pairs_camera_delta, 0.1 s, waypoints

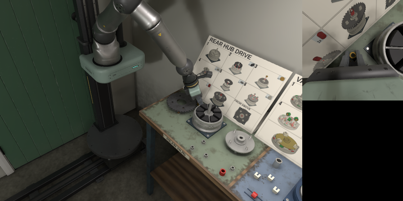R 243 5 1128, 43 68 59, 2 65 -76, 21. Base. Camera 1559, 1 -76 -65

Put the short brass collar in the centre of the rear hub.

position x=+0 y=-7 z=-7 rotation rx=+0.0 ry=-0.2 rz=+0.0 grip=-4 | base forward=+0 left=+0 turn_left=+0.0
